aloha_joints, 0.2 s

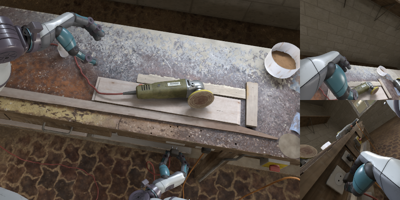R joints 52 54 -89 117 -38 -103 -159, 523 -310 672, 95 5 -32, 4 -100 -3, 29, tips 22 31 153, 23 81 154, 5 80 153. L joints 79 30 -28 128 55 -90 87, 657 -3 1171, 2 -75 -66, -99 -10 9, 78, tips 21 -9 153, 30 -107 154, 6 -107 155. Torso joints 423. Camera 197 -204 1839, 43 3 -90, 16 -99 5
[1.386, 0.528, -0.491, 2.228, 0.954, -1.564, 1.519, 0.66, 0.021, -0.009, 0.153, 0.030, -0.107, 0.154, 0.006, -0.107, 0.155, 0.904, 0.947, -1.546, 2.034, -0.670, -1.793, -2.779, 0.24, 0.022, 0.031, 0.153, 0.023, 0.081, 0.154, 0.005, 0.080, 0.153, 0.423]

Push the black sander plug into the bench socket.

[1.386, 0.528, -0.490, 2.229, 0.954, -1.564, 1.520, 0.66, 0.021, -0.009, 0.153, 0.030, -0.107, 0.154, 0.006, -0.107, 0.155, 0.913, 0.942, -1.548, 2.028, -0.677, -1.809, -2.812, 0.12, 0.027, 0.077, 0.135, 0.029, 0.050, 0.141, 0.006, 0.068, 0.148, 0.423]
